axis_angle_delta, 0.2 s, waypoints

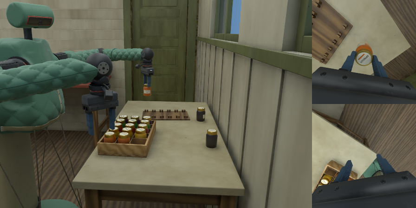R 597 -481 211, 0 1 -100, -64 -77 0, 70. L 580 518 172, -1 -1 -100, -59 81 0, 46. Base. Camera 894 -1302 526, -13 96 -26, 99 14 0

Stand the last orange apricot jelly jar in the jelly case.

right position: 0.0 0.0 0.0; rotation: 0.87 0.49 0.11 0.1
left position: 0.7 -5.1 0.7; gripper: 3.6
base: 0.0 0.0 0.0
